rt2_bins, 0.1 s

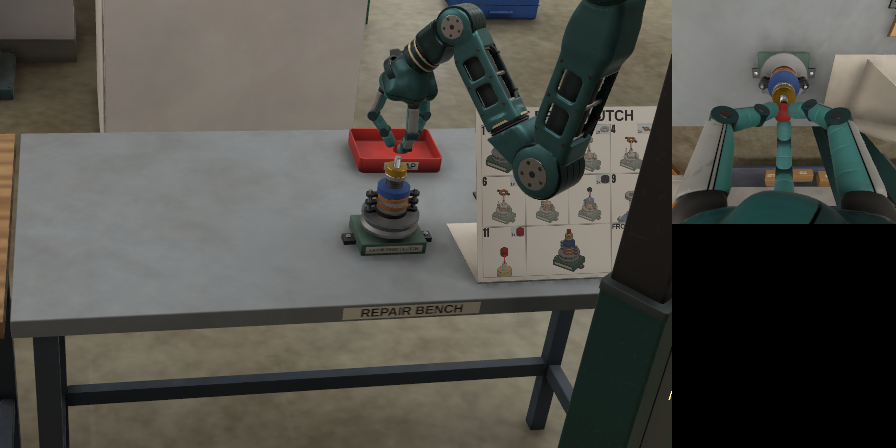R 390 25 201, 0 -1 -100, -91 -42 0, 13, tips 0 -16 150, 12 7 149, -12 7 149. Base. Camera -626 1405 1087, 54 -66 -53, -73 -68 9

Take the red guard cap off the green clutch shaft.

0 133 136 129 129 128 131 231 128 128 128 128 128 128 128 128 128 128 128 128
